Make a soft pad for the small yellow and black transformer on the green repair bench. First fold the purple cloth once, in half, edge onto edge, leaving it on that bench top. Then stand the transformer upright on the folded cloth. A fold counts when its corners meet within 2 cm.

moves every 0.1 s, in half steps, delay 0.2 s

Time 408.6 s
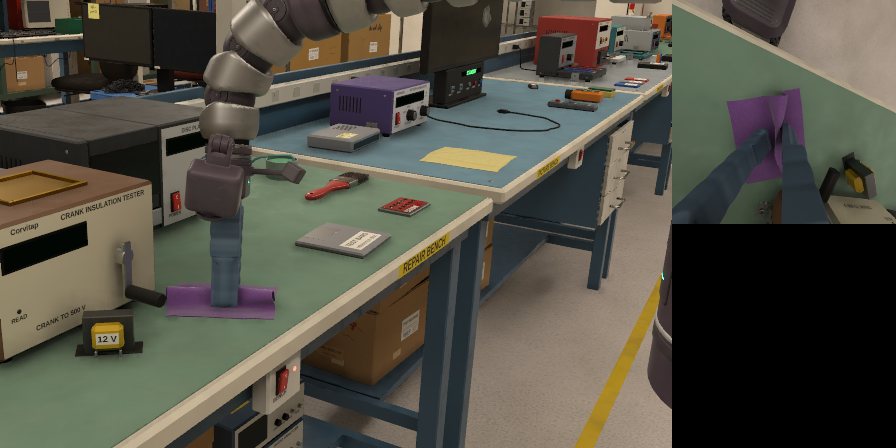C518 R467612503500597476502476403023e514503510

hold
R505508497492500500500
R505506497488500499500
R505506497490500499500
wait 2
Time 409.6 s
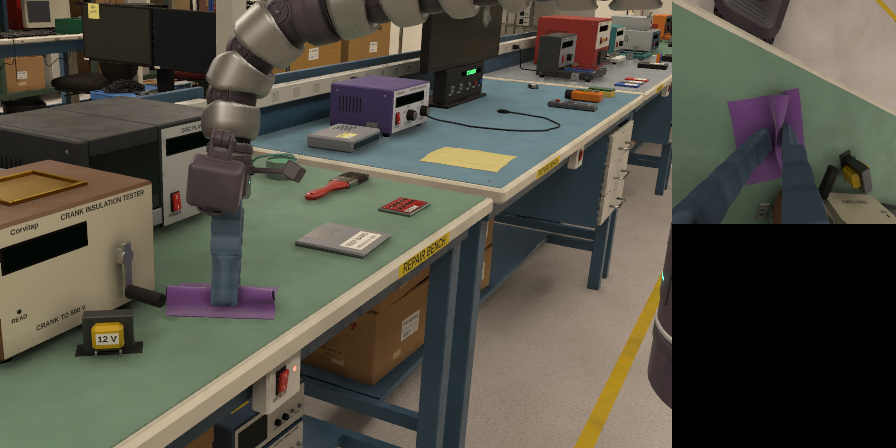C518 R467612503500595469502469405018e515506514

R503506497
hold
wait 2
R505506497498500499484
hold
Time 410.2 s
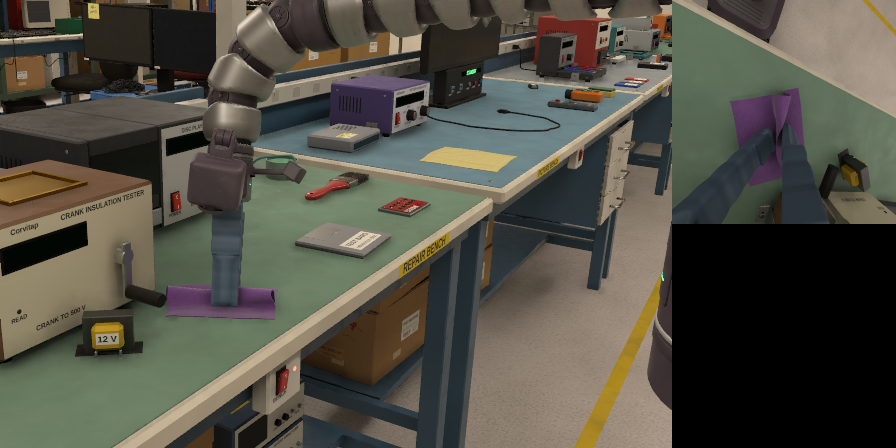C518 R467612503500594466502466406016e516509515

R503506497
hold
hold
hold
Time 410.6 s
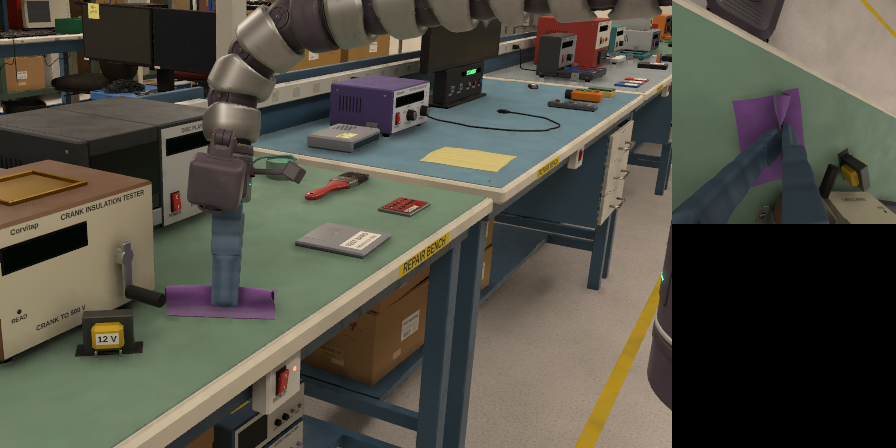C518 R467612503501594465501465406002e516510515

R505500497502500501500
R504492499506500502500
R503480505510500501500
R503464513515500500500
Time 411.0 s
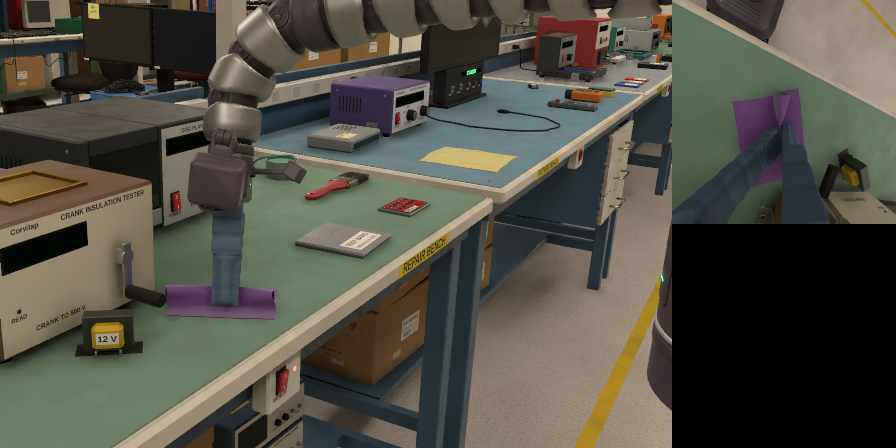C518 R467612503500594465501465406002e516509515

R502456525519500499500
R501452537523500500500
R501456546523500500500
R503462550523500500500
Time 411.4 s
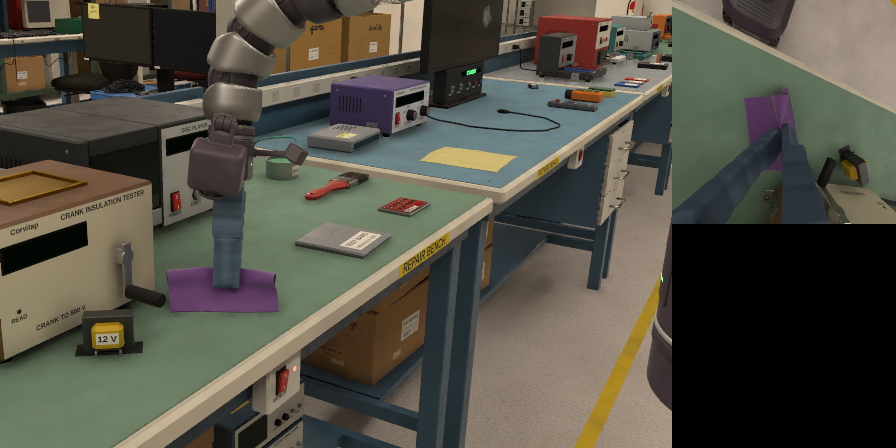C518 R467607506500597475501475403002e515498511

R500466554523500500500
R500472554523500500500
R500480541516500500500
R501486527510500501500
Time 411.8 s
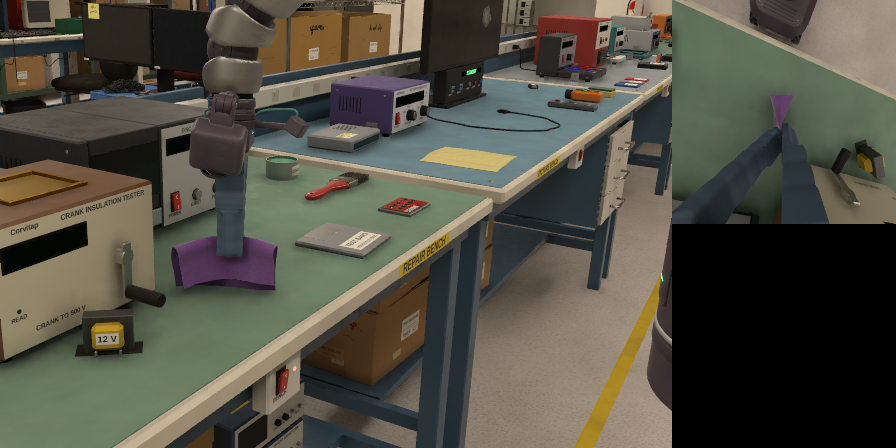C518 R467599516500600491501491400002e515489508

hold
hold
R502496501
hold
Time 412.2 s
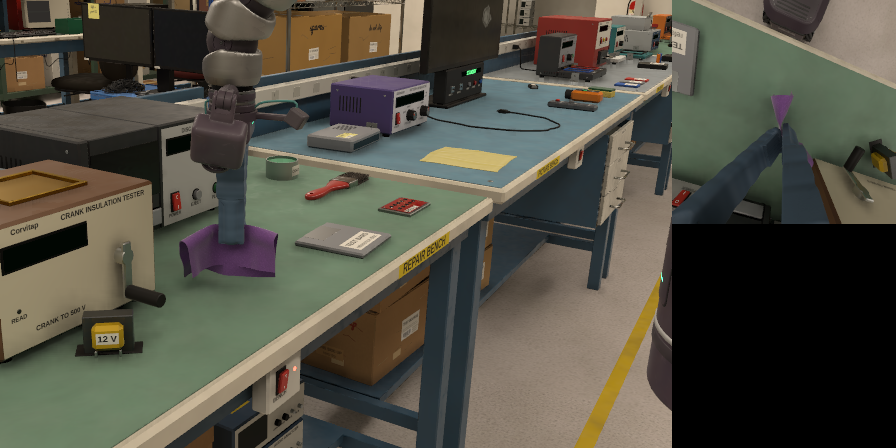C518 R467596523500600500501500400002e516486508

hold
hold
hold
hold
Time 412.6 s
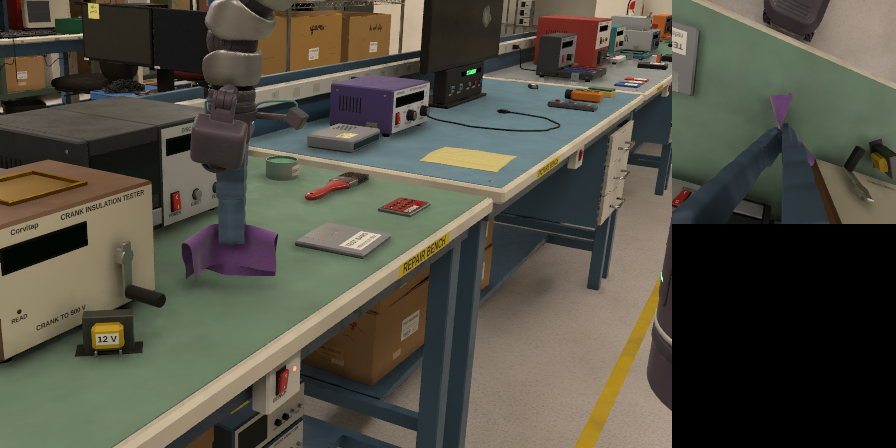C518 R467596523500600500501500400002e516486508

hold
hold
hold
hold
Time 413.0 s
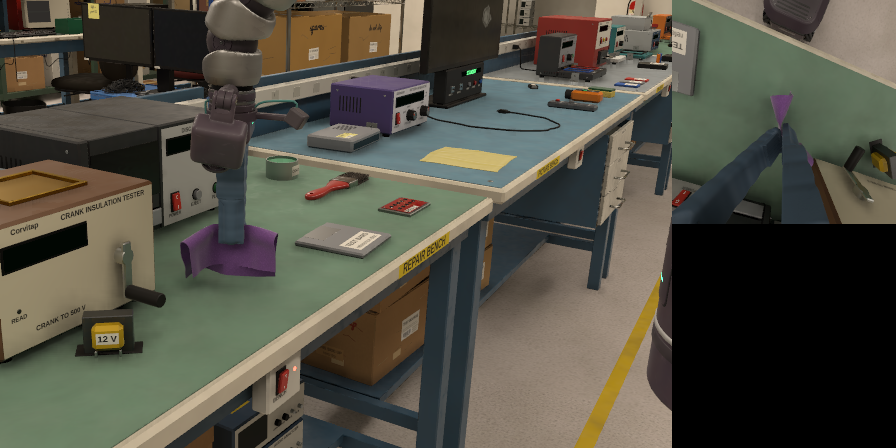C518 R467596523500600500501500400002e516486508

hold
hold
hold
hold
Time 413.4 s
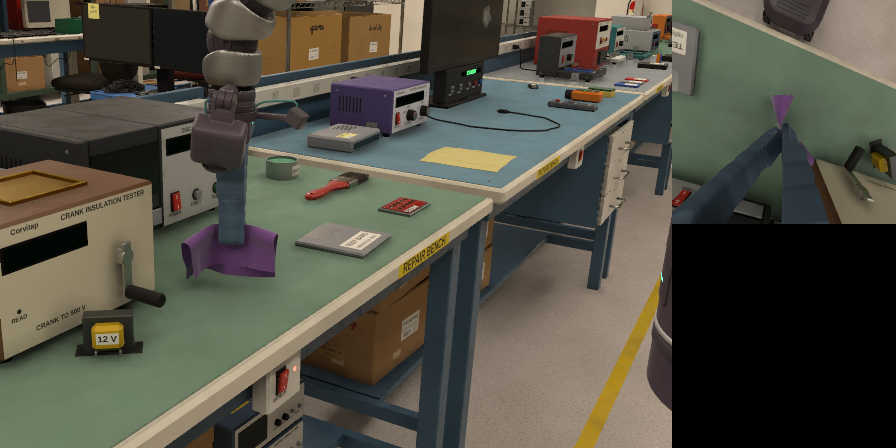C518 R467596523500600500501500400002e516486508

hold
R506498491
R515498483
R525496469
R534496457
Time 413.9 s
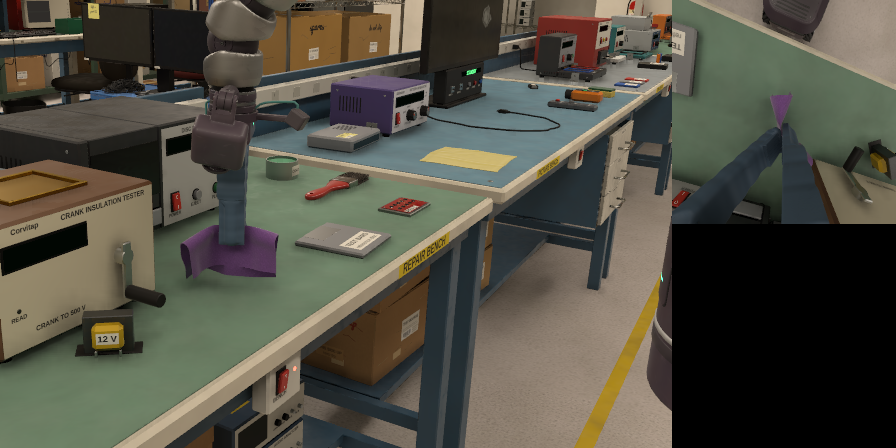C518 R467596522499600500501500400002e516486507

R534500457
R531504467
R521508489
R512512509496500499500
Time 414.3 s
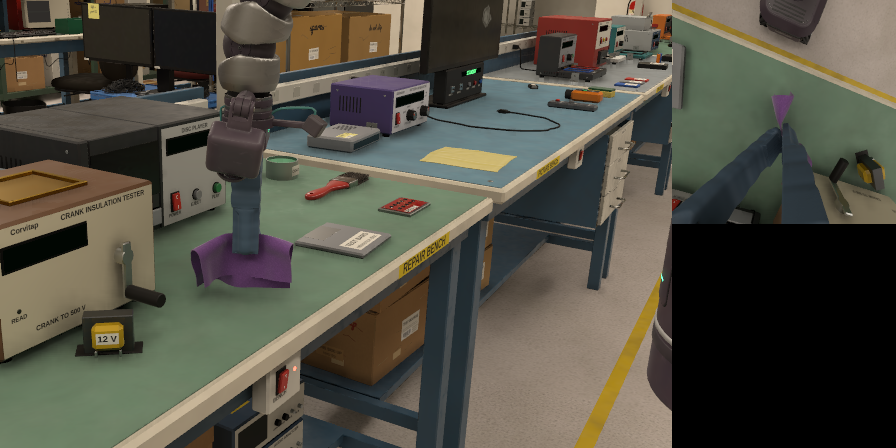C518 R474597514499600500502500400002e518479502

R506514526492500500500
R502512532487500501500
R501512529482500499500
R502512525477500500500
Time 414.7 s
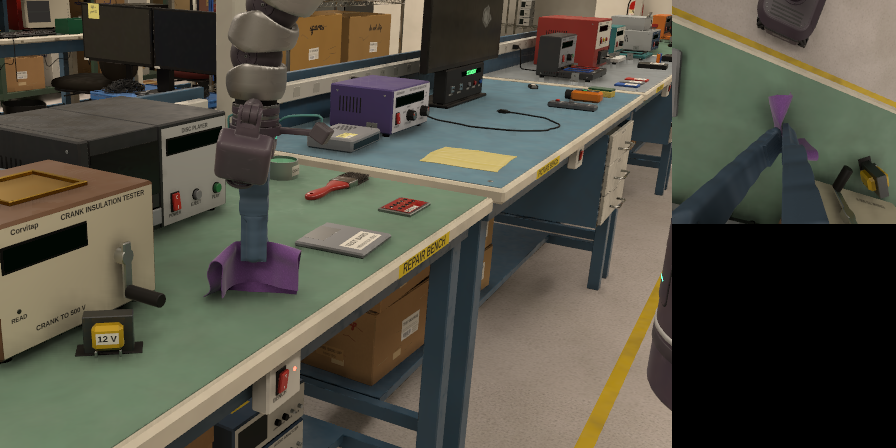C518 R476600516500600496501496400002e518481505

R503510519479500501500
R504504509485500502500
R501498502
R502498501
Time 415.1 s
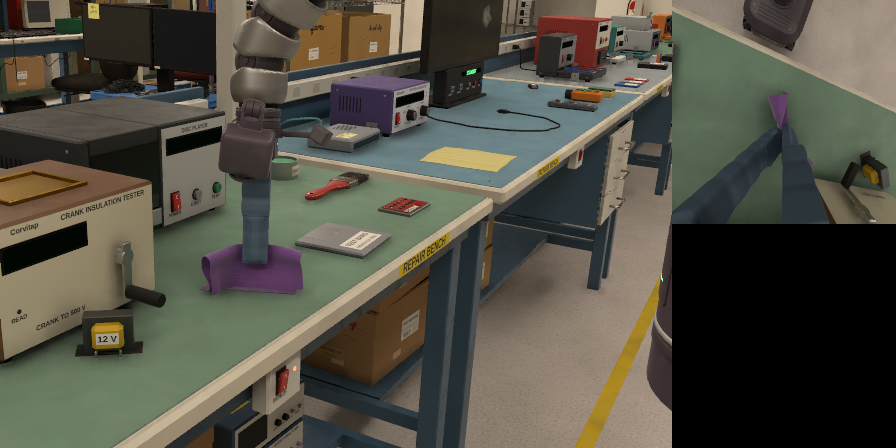C518 R476603521500598481502481402002e519489517

hold
hold
hold
hold
R502500499
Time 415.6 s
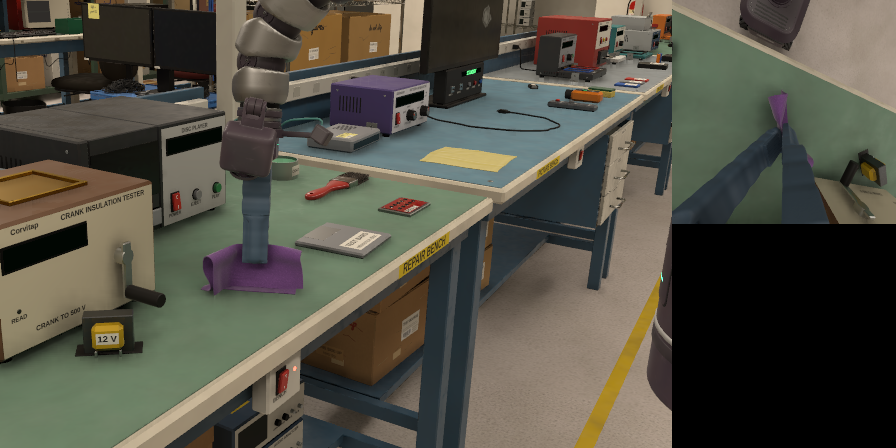C518 R476603521500598479502479402002e520491519

hold
hold
R502496501
hold
hold
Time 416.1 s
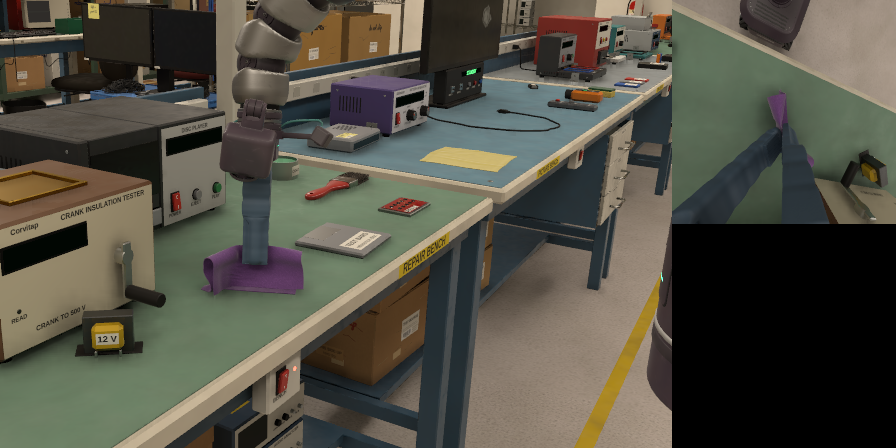C518 R476603521500598479502479402002e520491519

R501498502496500499500
R501502504492500500500
R501506511487500501500
R500506515484500500500
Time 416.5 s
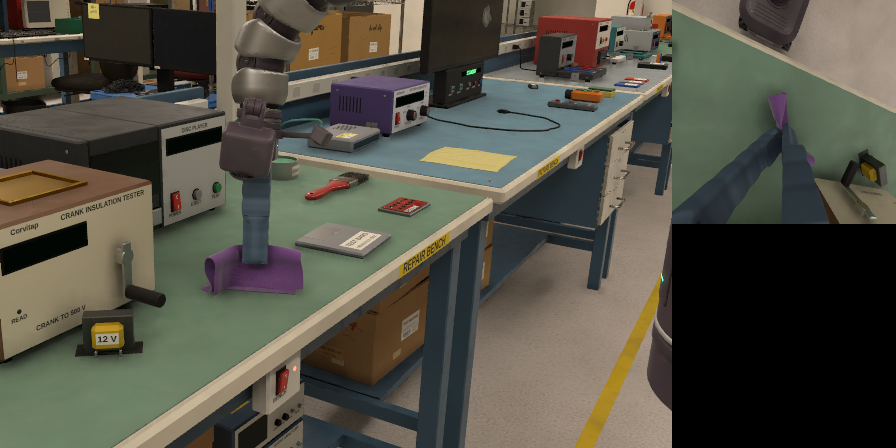C518 R476604521500597478502478403002e520492520

R500508515484500500500
R503514513485500500500
R501512513487500501500
R504514509490500499500
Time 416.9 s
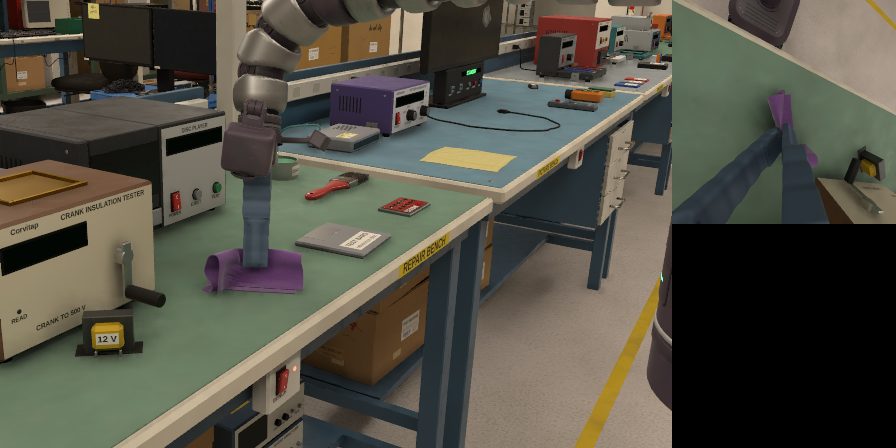C518 R475606525501595467501467406002e521502527

R505510505494500500500
R504506499
hold
hold
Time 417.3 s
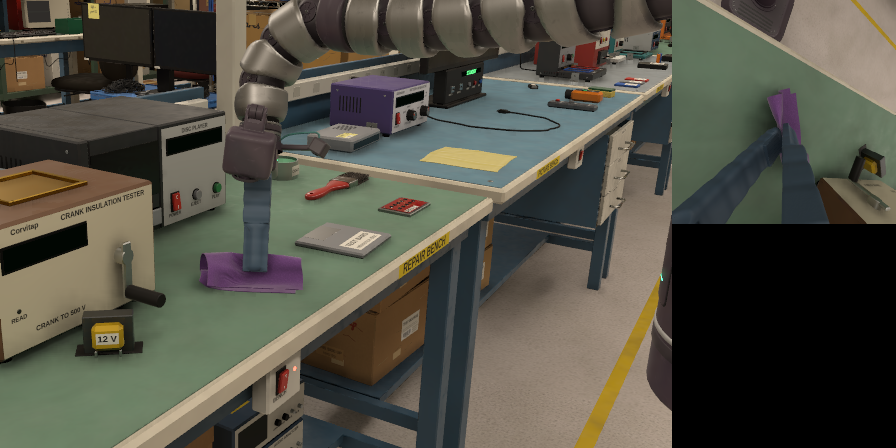C518 R475609527501592462502462408002e524516532

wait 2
R504496499
hold
R504494499
Re504504509
hold
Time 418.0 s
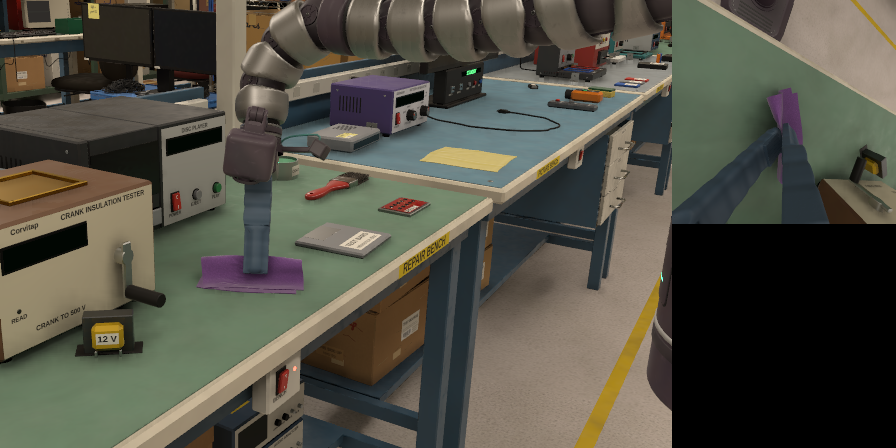C518 R475609527501592462501462408002e524517532

R507496498498500501500
R505498497
hold
hold
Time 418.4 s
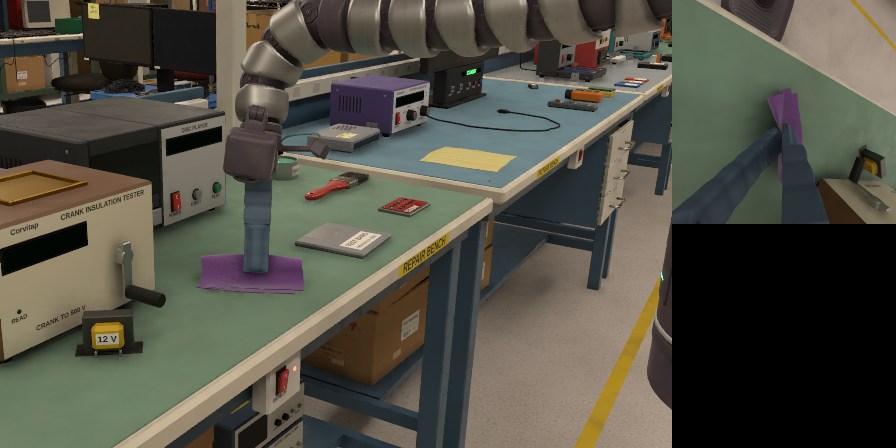C518 R476609526501592461502461408002e524515533

hold
hold
R503496497500504500500
R501496496498506499500
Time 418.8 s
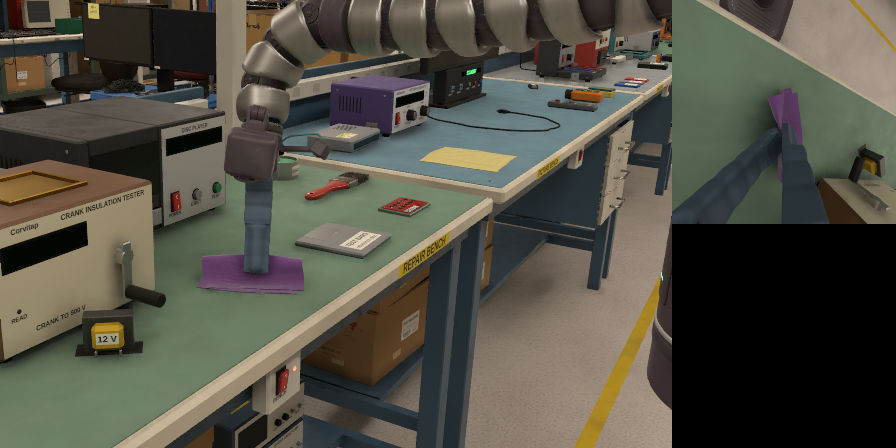C518 R476609527500592461502461408002e524516534

R497496495498510501500
R497498495496514501500
R499496496496514501500
R499496498498510501500
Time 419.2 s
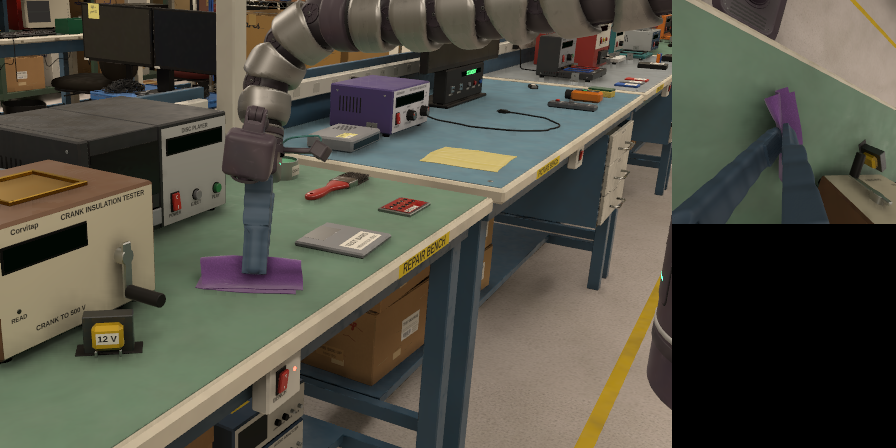C518 R475609526498591459496459409002e525514534

R498494499
hold
hold
hold
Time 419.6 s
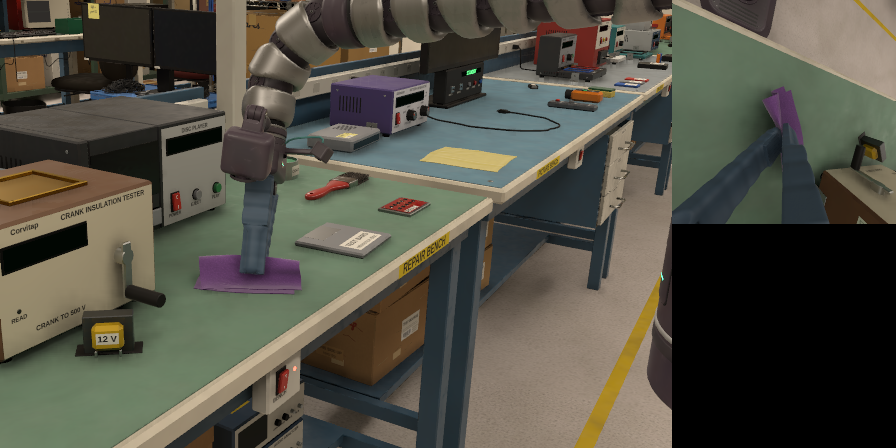C518 R474609526495591458491458410002e525512535

R504498501498496501500
R504498501498492501500
R503498503497490503500
R506496502497490505500e515568512
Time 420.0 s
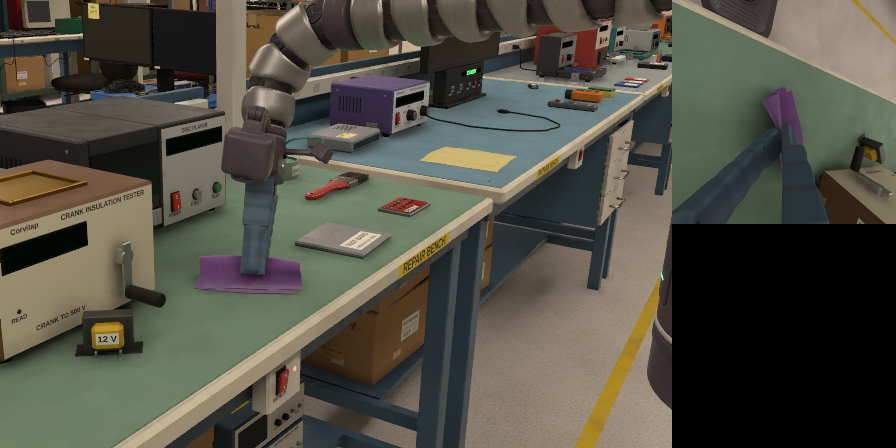C518 R475610526496590457493457410002e525513535

R509498498
R509498498498498501500
R510500494
R507492498500498500500e497480503
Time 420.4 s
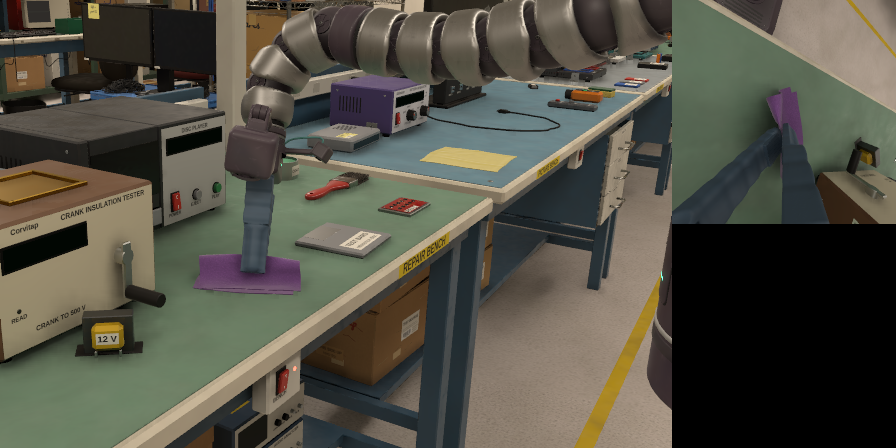C518 R474610526496590456499456410002e528525536

R502496499e498488501
hold
hold
hold
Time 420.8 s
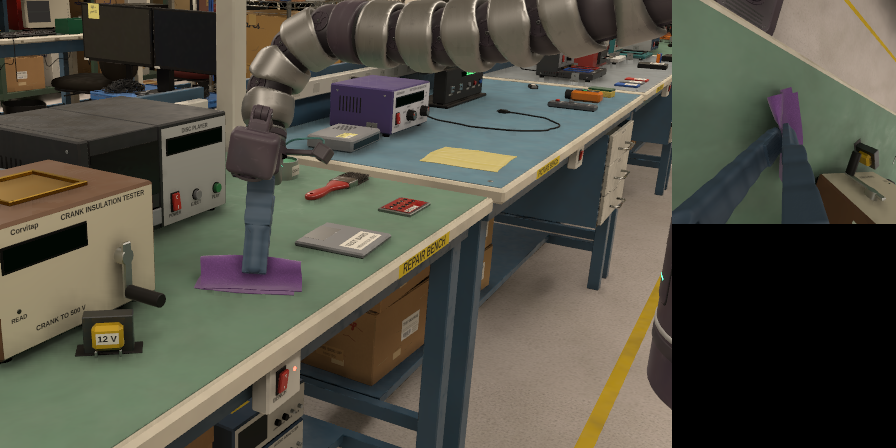C518 R475610526497590456500456410002e527521537

hold
hold
R507496496
R508496494
hold
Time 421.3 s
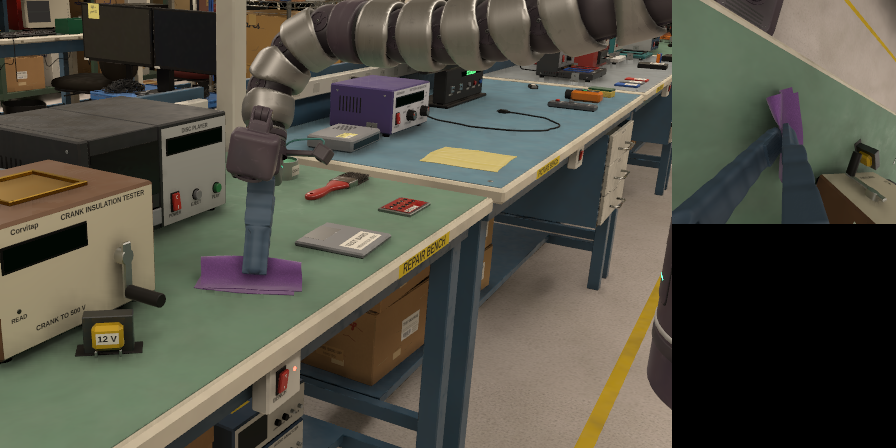C518 R475610526497590456500456410002e527521537

hold
hold
R502496499
R502496499500500500518
R502496499
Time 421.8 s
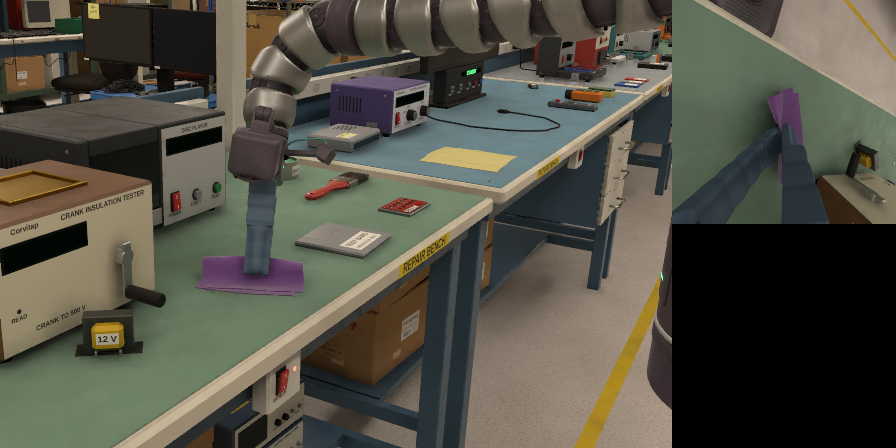C518 R476610526497590456500456410002e527516537

R502496499502500501500
R502494501504500501500
R502490501506500500500
R500488506509502498500
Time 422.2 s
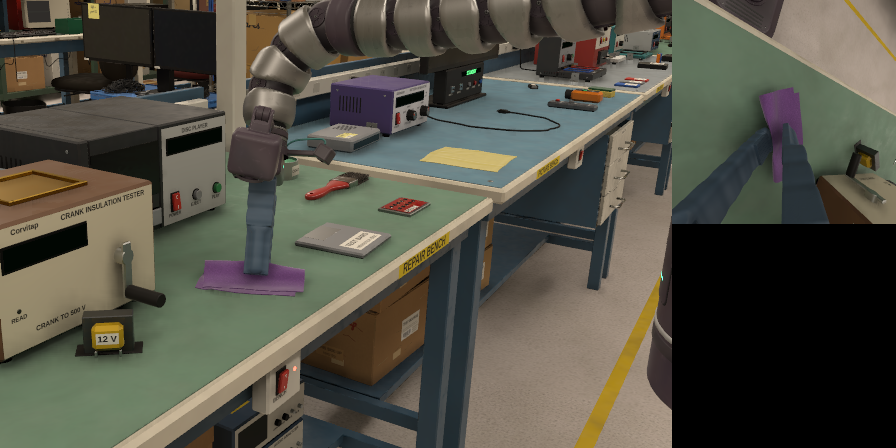C518 R476610526497590456500456410020e526515537

R500482508511500499500
R503478511516500496500
R502468515520500493500
R496454514526500494500
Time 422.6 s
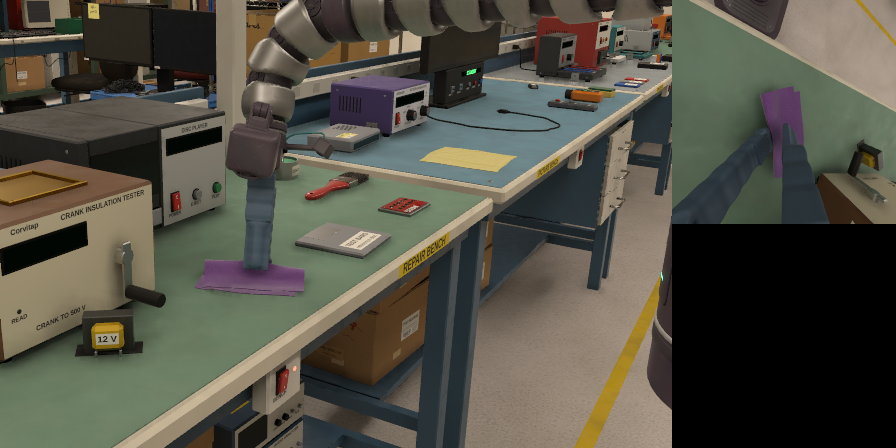C518 R475608527497592461499461408020e525509535

R501450502528500495500
R501438490532500496500
R503438482530500497500
R501450482521498499500
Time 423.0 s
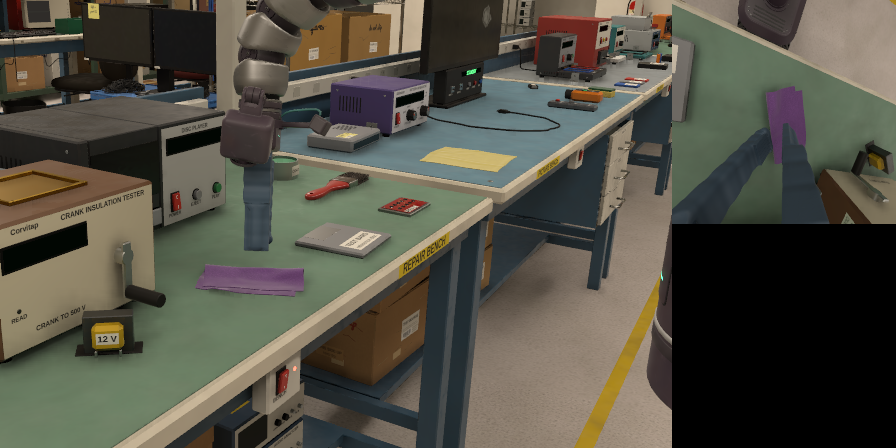C518 R475600530501598478498478402020e522493526

R501466488513498499500
R499484496507500498500
R501492498
hold
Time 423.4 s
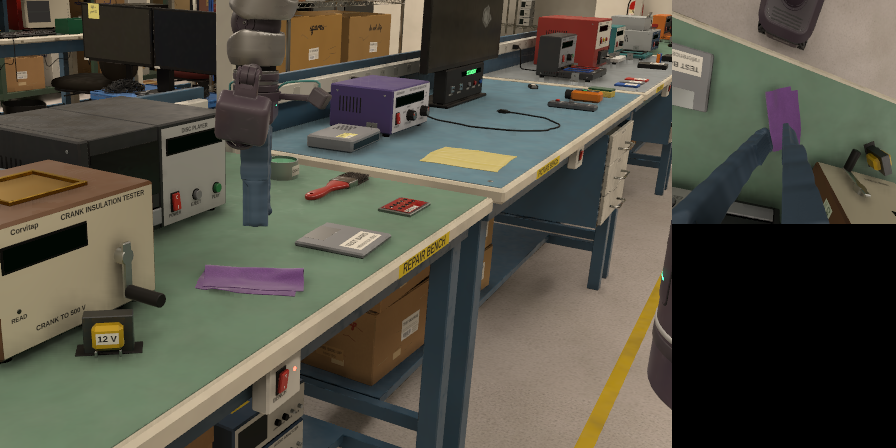C518 R475590526501600494498494400020e521478514

hold
hold
R502496501
R499496502
hold
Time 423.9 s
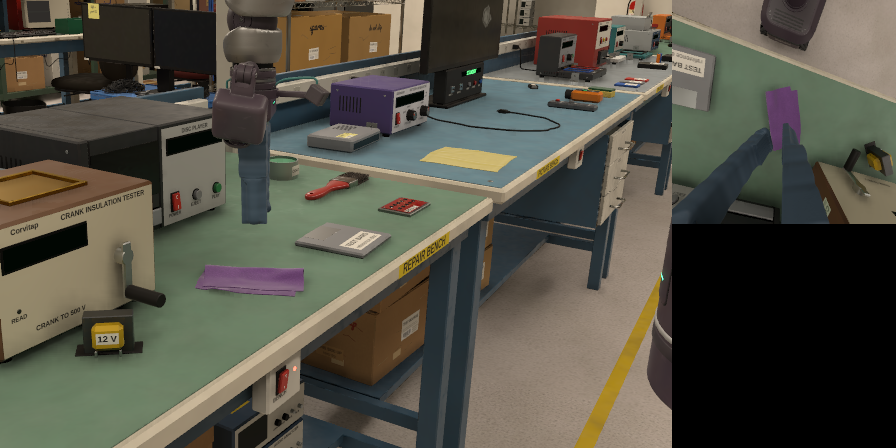C518 R475589526503600496498496400020e520478513

hold
R500496500
hold
hold
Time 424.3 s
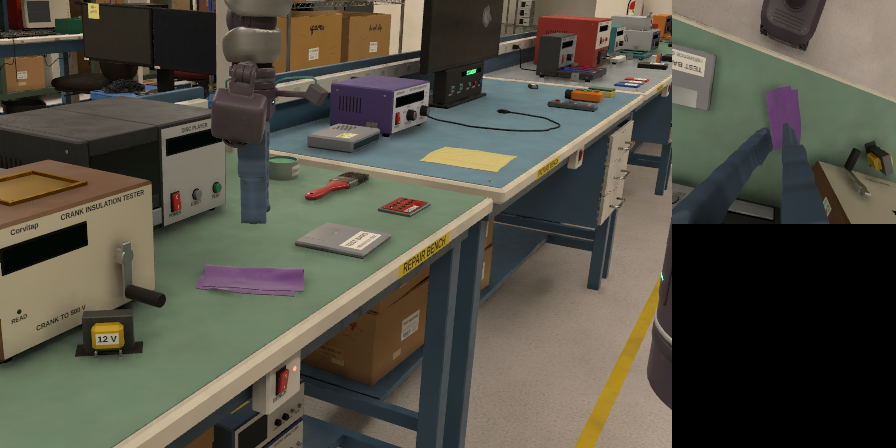C518 R475589526503600495498496400020e520478514

R510508494502502501540
R520520487506504502540
R533534478508506502540
R542546472510506503531
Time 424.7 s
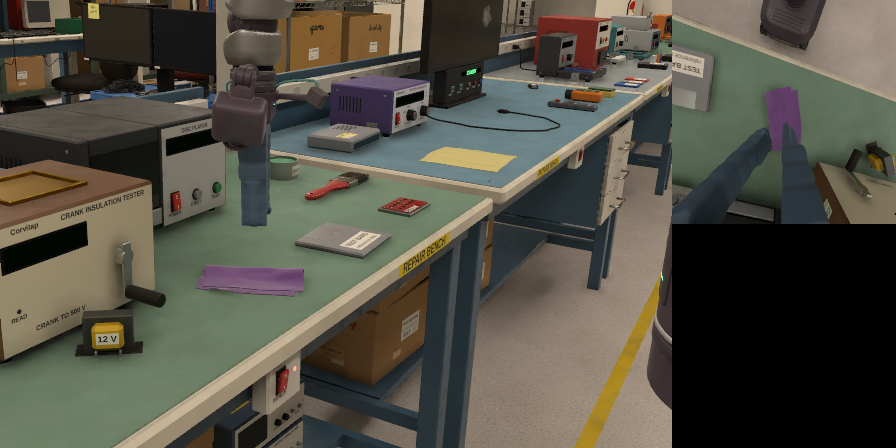C518 R475591526502600497497497400027e520478513

R545552468512508501500
R543552470512508501500
R529548475508506502500
R517546482
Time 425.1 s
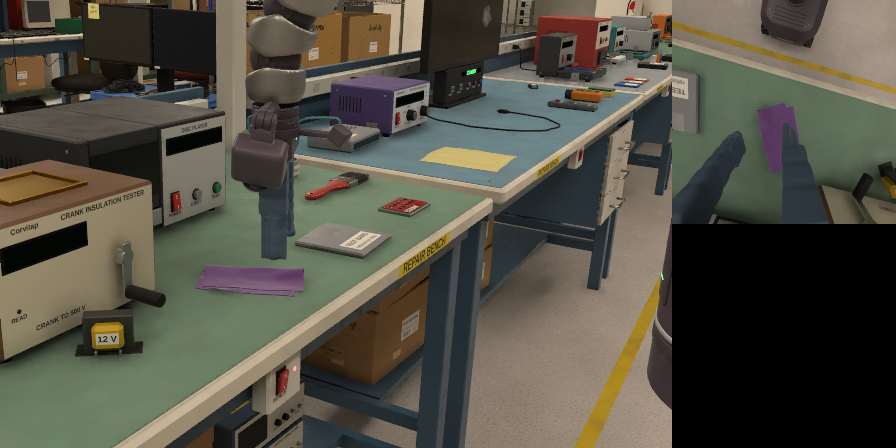C518 R484602519501600504491504400066e521478506

R505536489
R502528494
R503516497
R502508499
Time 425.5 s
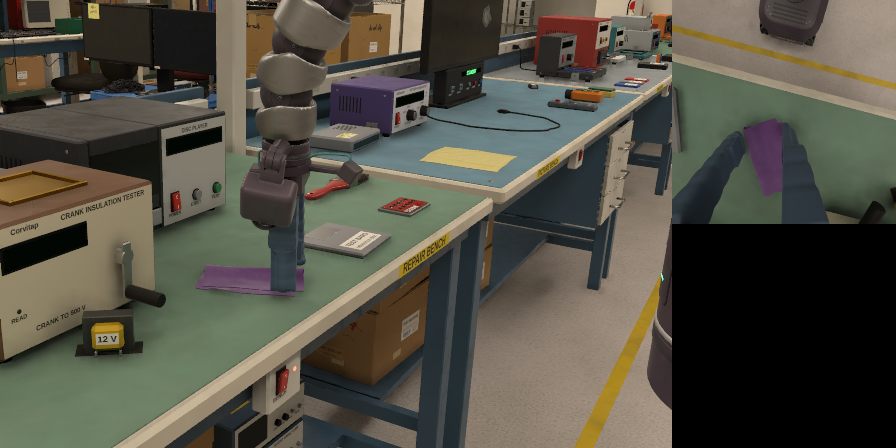C518 R487611516501600507490507401066e521484501

hold
hold
R504508499496500501487
R504508499489500501500
R504508499485500500500
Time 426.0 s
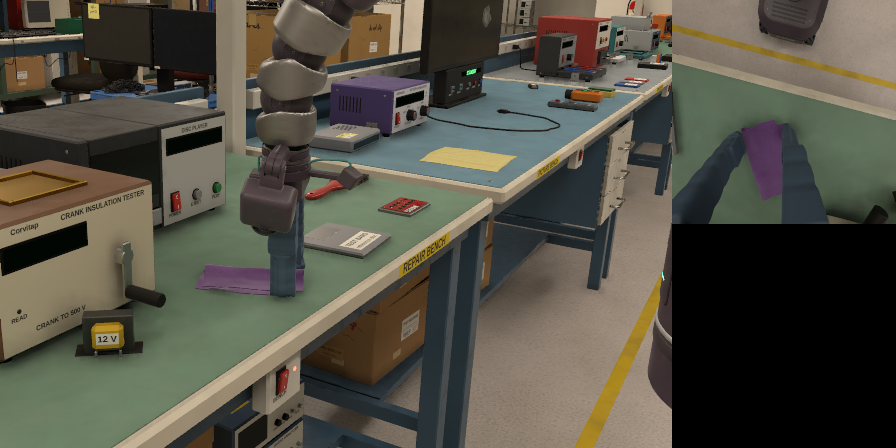C518 R487612516500600507490507401066e520486501

R504508499485500500500
R502508499489500501500
hold
hold
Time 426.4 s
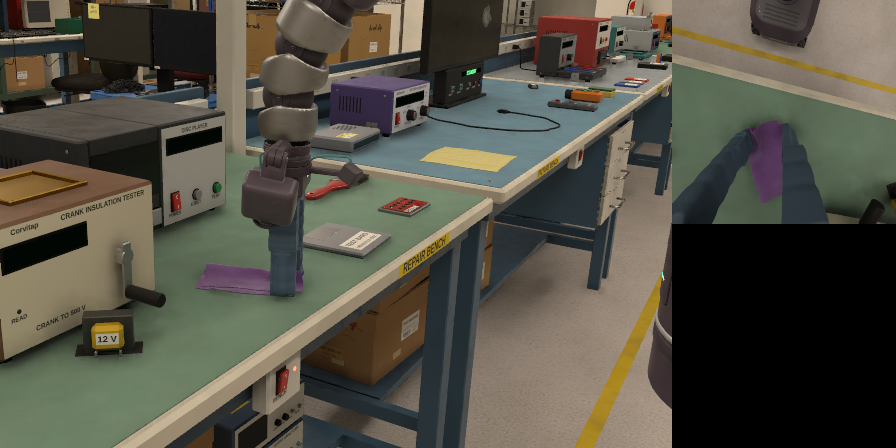C518 R486612516500600498490498401053e521486507

R503498497
R503490497498500499500
R503478495496500501500
R502468492493500502500
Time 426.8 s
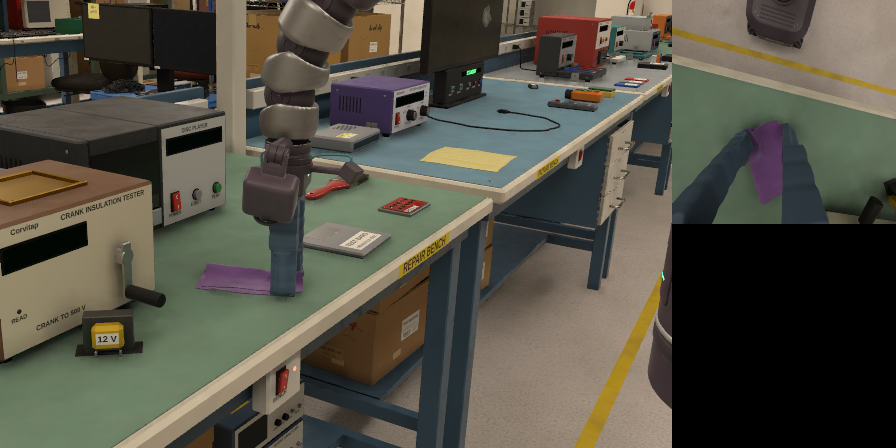C518 R487612516499600496489496401053e521486508

R501470488493500502500
R501478488494500500500
R500488492
R501494498498500499500
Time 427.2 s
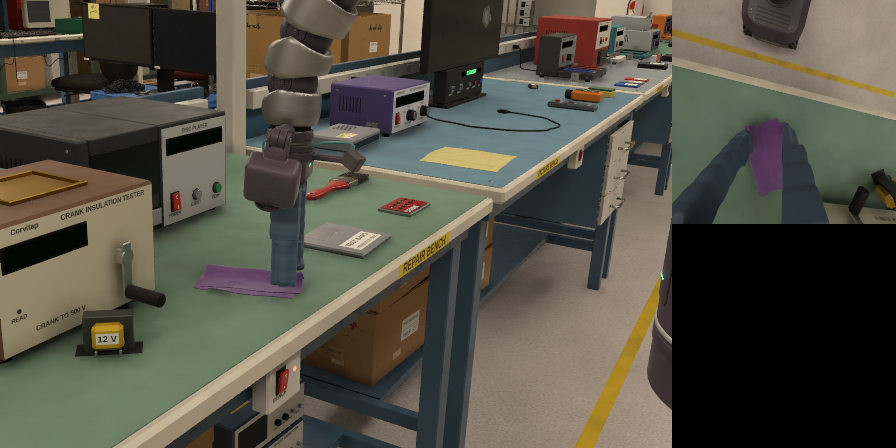C518 R487608514498600492489492401053e523482509

hold
hold
hold
hold
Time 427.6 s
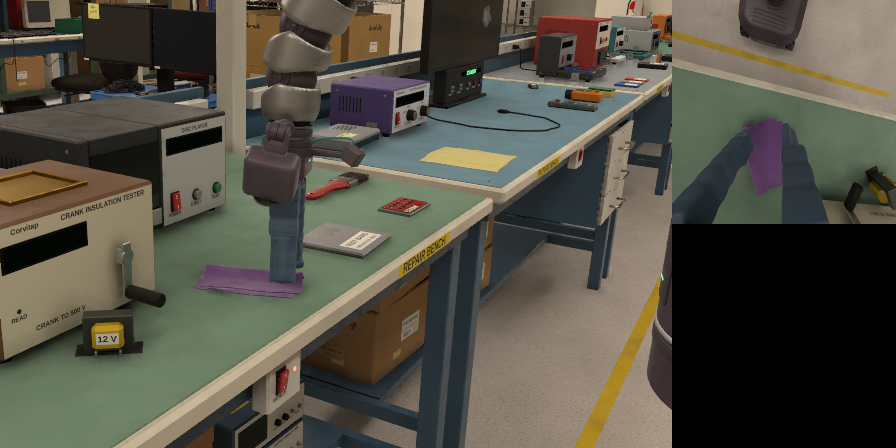C518 R486606513498600490489490401053e523481509

R504498501
hold
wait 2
R502498494498500501500
R501502490494500500500
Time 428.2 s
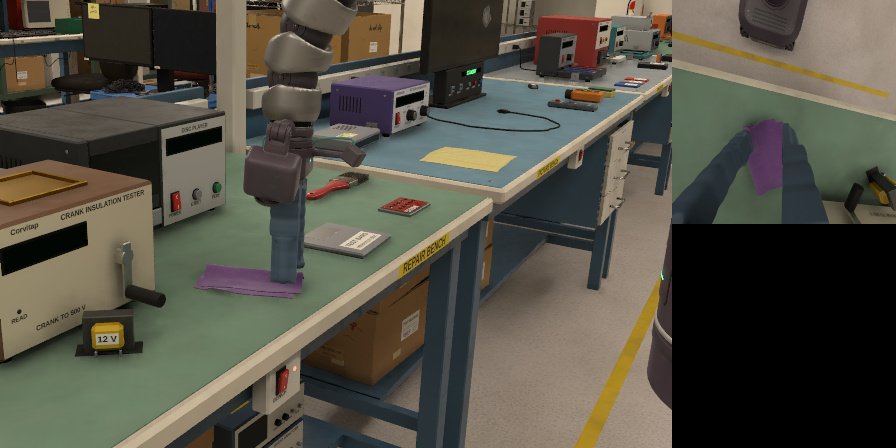C518 R487607513499599490489490401053e523481510

R501506488
R499510487496500501500
R501512488
R502512492
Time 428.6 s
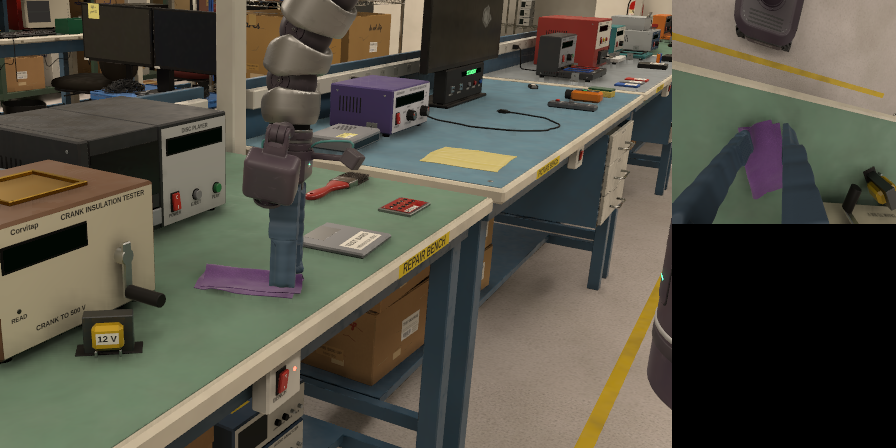C518 R486608511498599487489487401053e523482510

R503508495
R503504497
hold
hold
